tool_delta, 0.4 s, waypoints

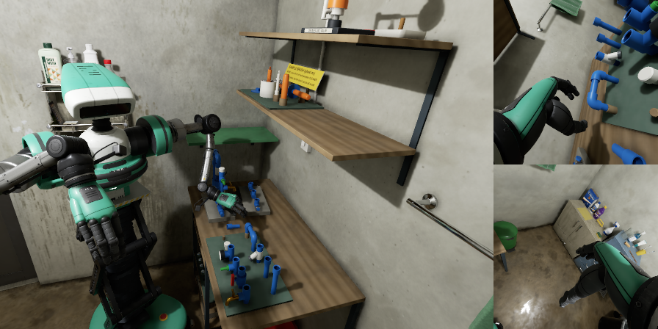R -286 437 497, 0 100 0, 72 0 -69, 96, tips 15 -12 123, 21 106 124, 4 106 125, -13 107 122, -28 104 102. L 15 801 1139, 63 76 16, -66 42 63, 56, tips 15 -11 124, 24 -82 126, 6 -82 126, -10 -40 66, -21 -39 59. Base. Camera 939, 3 42 91, 100 -7 0

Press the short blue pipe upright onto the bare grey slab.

R500500500 L516571505510480546499t500500500i500500500m500500500r500500500l500500500 B500500500
